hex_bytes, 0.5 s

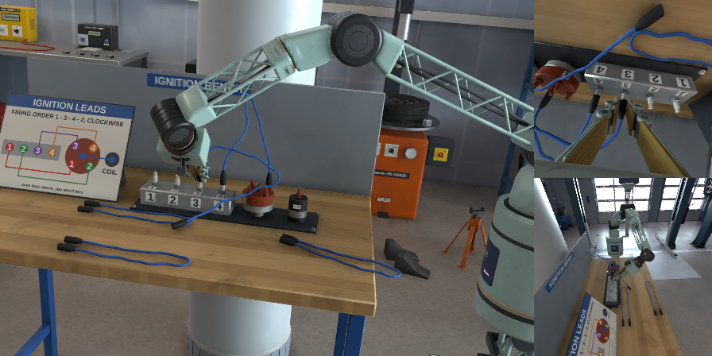R -161 572 1578, 13 66 74, -99 2 15, 17. Base. Camera 692, 2 34 94, 100 -7 0

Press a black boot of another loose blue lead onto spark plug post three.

814803817800800800FFF800800800
